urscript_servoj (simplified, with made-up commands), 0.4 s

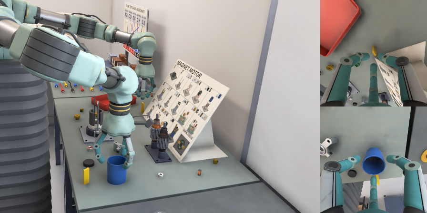R joints 90 72 -116 117 -125 80 -24, 374 -388 875, -1 0 -100, -65 -76 0, 70, tips 0 -43 147, 37 21 147, -37 22 147. L joints 77 13 -85 54 -133 101 18, 625 110 887, 0 0 -100, 99 15 0, 24, tips 0 20 147, 17 -10 146, -17 -10 147. Torso joints 416. Base. Camera 136 -1222 1378, 37 86 -36, 93 -37 8
right: servoj([1.5658, 1.2575, -2.0175, 2.0483, -2.1841, 1.3889, -0.4263])
right: rq_move(130)
right: set_thumb([0.000, -0.043, 0.147])
right: set_index([0.037, 0.021, 0.147])
right: set_middle([-0.037, 0.022, 0.147])
left: servoj([1.3400, 0.2292, -1.4829, 0.9512, -2.3272, 1.7684, 0.3225])
left: rq_move(212)
left: set_thumb([0.000, 0.020, 0.147])
left: set_index([0.017, -0.010, 0.146])
left: set_middle([-0.017, -0.010, 0.147])
set_torso([0.416])
set_base([0.000, 0.000, 0.0000])

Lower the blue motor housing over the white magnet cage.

right: servoj([1.5343, 1.2492, -2.0196, 2.0349, -2.1949, 1.3542, -0.4093])
right: set_index([0.037, 0.022, 0.147])
left: servoj([1.3401, 0.2298, -1.4830, 0.9528, -2.3274, 1.7687, 0.3232])
left: set_index([0.018, -0.010, 0.146])
left: set_middle([-0.018, -0.010, 0.147])
set_base([0.000, 0.000, -0.0001])
